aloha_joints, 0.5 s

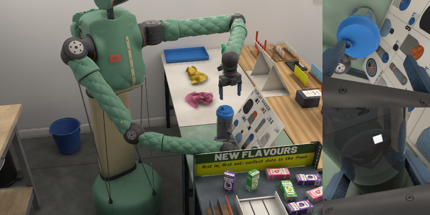R joints 42 -11 -55 52 -82 93 -95, 625 374 831, -76 55 -34, 59 81 0, 78. L joints 91 76 -94 125 -96 85 -145, 617 411 1104, 7 2 -100, 27 96 4, 93. Torso joints 795. Base. Camera 1849 -757 2074, -73 43 -53, 53 85 -4
[1.582, 1.320, -1.640, 2.189, -1.679, 1.487, -2.538, 0.85, 0.733, -0.191, -0.966, 0.913, -1.437, 1.631, -1.656, 0.71, 0.795, 0.000, 0.000, 0.000]

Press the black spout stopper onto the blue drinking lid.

[1.561, 1.513, -1.577, 2.213, -1.778, 1.457, -1.946, 0.69, 0.734, -0.191, -0.965, 0.912, -1.436, 1.631, -1.658, 0.66, 0.795, 0.000, 0.000, 0.000]
